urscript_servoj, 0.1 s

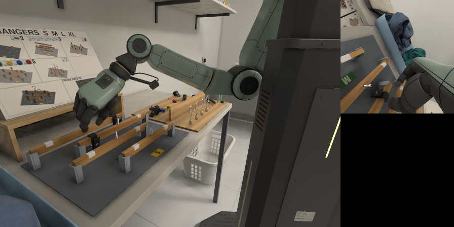R joints -96 12 101 20 -72 -69, -38 581 113, 20 44 -87, -91 41 -1, 19, tips 19 30 149, 20 83 151, 8 53 87, -13 49 79. Torso joints 683. Base. Camera -544 335 346, 93 3 -36, 3 -100 2
servoj([-1.6719, 0.2038, 1.7684, 0.3484, -1.2597, -1.2100])
rq_move(213)
set_thumb([0.019, 0.030, 0.149])
set_index([0.020, 0.083, 0.151])
set_middle([0.008, 0.053, 0.087])
set_ring([-0.013, 0.049, 0.079])
set_torso([0.683])
set_base([0.000, 0.000, 0.0000])

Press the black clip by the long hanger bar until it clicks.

servoj([-1.6432, 0.3036, 1.6607, 0.4294, -1.4125, -1.2520])
set_index([0.020, 0.083, 0.150])
set_middle([0.008, 0.053, 0.088])
set_ring([-0.013, 0.048, 0.079])
set_base([0.000, 0.000, -0.0002])
